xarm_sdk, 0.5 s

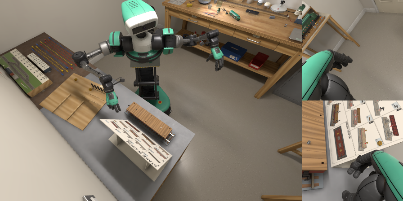R 545 -187 951, 4 0 -100, 96 28 4, 34, tips 15 22 124, 24 72 125, 6 72 125, -10 40 66, -21 39 59. L 240 539 1029, 0 0 -100, -90 -43 1, 96, tips 15 12 123, 21 -106 124, 4 -106 125, -13 -107 122, -28 -104 102. Base. Camera 1071 96 1826, -55 -4 -84, 1 100 -5
right.set_servo_cartesian([544.8, -187.4, 950.9, 177.8, 0.6, 106.1])
right.set_gripper_position(304)
right.move_thumb(15.2, 22.5, 124.1)
right.move_index(23.8, 72.0, 125.3)
right.move_middle(6.4, 71.6, 124.8)
right.move_ring(-10.0, 40.0, 65.5)
right.move_little(-21.5, 39.2, 59.0)
left.set_servo_cartesian([239.7, 539.0, 1028.9, 179.7, -0.1, -64.5])
left.set_gripper_position(850)
left.move_thumb(15.1, 12.0, 123.1)
left.move_index(21.1, -105.7, 124.2)
left.move_middle(4.0, -106.2, 125.3)
left.move_ring(-12.5, -106.9, 121.5)
left.move_little(-28.1, -104.4, 102.2)
base.move(0.0, 0.0, 0.0)

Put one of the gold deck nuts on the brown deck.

right.set_servo_cartesian([495.2, -323.6, 948.9, 177.6, 0.3, 141.4])
right.set_gripper_position(306)
right.move_thumb(15.2, 21.9, 124.0)
right.move_index(23.7, 71.9, 125.2)
right.move_ring(-10.0, 41.0, 66.0)
right.move_little(-21.3, 39.2, 59.5)
left.set_servo_cartesian([239.9, 539.1, 1029.0, 179.7, -0.1, -64.5])
base.move(0.1, 0.0, 0.0)
